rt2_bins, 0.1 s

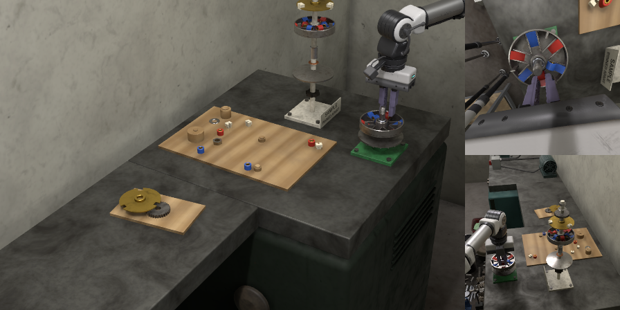R 560 -110 965, 1 -1 -100, 95 -30 1, 13. Base. Camera 464 1569 1856, 25 -82 -52, -96 -27 -3

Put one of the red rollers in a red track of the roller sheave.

0 128 128 127 128 128 128 230 128 128 128
